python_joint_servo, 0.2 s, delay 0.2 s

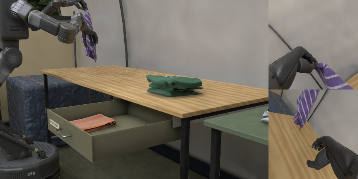R joints 52 49 -49 120 50 -68 29, 478 -144 989, 15 9 -99, 85 50 17, 50, tips 15 14 124, 21 79 125, 4 80 125, -13 80 121, -28 82 109. L joints 77 42 -51 113 25 -64 51, 590 139 1257, 73 -15 -67, -65 14 -74, 0, tips 15 -40 125, 22 -52 126, 4 -45 124, -13 -47 122, -28 -49 109. Torso joints 322. Base. Camera -432 -2130 1062, 53 83 -18, 84 -54 0
right.servo_j([0.910, 0.857, -0.863, 2.089, 0.873, -1.179, 0.508])
right.gripper.move(0.050)
right.move_thumb(0.015, 0.014, 0.124)
right.move_index(0.021, 0.079, 0.125)
right.move_middle(0.004, 0.080, 0.125)
right.move_ring(-0.013, 0.080, 0.121)
right.move_little(-0.028, 0.082, 0.109)
left.servo_j([1.346, 0.729, -0.886, 1.971, 0.440, -1.125, 0.897])
left.gripper.move(0.000)
left.move_thumb(0.015, -0.040, 0.125)
left.move_index(0.022, -0.052, 0.126)
left.move_middle(0.004, -0.045, 0.124)
left.move_ring(-0.013, -0.047, 0.122)
left.move_little(-0.028, -0.049, 0.109)
torso.move(0.322)
base.move(0.000, 0.000, 0.000)

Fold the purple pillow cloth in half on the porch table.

right.move_middle(0.004, 0.079, 0.125)
left.move_thumb(0.022, -0.083, 0.098)
left.move_index(0.018, -0.024, 0.112)
left.move_middle(0.006, -0.035, 0.118)
